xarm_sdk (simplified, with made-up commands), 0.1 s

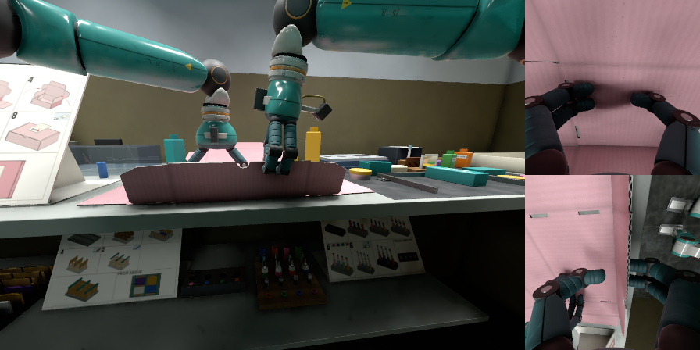R 497 -14 53, 8 16 -98, -99 -13 -11, 23, tips 0 -17 125, 12 23 129, -12 23 129. L 594 106 3, 1 1 -100, 12 -99 -1, 45, tips 0 32 130, 12 -31 131, -12 -30 131. Base. Head 0 12. Camera 181 0 112, 98 0 -20, 0 -100 0
right.set_servo_cartesian([496.8, -13.9, 53.0, -173.9, 8.4, -81.5])
right.set_gripper_position(156)
right.move_thumb(0.0, -17.2, 125.0)
right.move_index(11.5, 22.7, 128.6)
right.move_middle(-11.5, 23.5, 129.0)
left.set_servo_cartesian([593.7, 105.8, 2.6, -179.5, -0.7, 6.8])
left.set_gripper_position(305)
left.move_thumb(0.0, 31.9, 129.7)
left.move_index(11.5, -30.7, 130.8)
left.move_middle(-11.5, -30.4, 130.6)
base.move(0.0, 0.0, 0.0)
head.move(0.0, 11.7)

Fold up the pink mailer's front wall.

right.set_servo_cartesian([510.7, -12.1, 51.8, -179.4, 8.4, -82.4])
right.set_gripper_position(127)
right.move_thumb(0.0, -17.3, 125.3)
right.move_index(11.5, 19.1, 126.5)
right.move_middle(-11.5, 20.8, 127.8)
left.set_servo_cartesian([591.7, 106.6, -11.1, -179.5, -0.3, 6.6])
left.set_gripper_position(312)
left.move_thumb(0.0, 32.2, 131.1)
left.move_index(11.5, -31.0, 132.3)
left.move_middle(-11.5, -31.2, 134.0)
base.move(0.1, -0.1, 0.0)
head.move(0.1, 11.7)
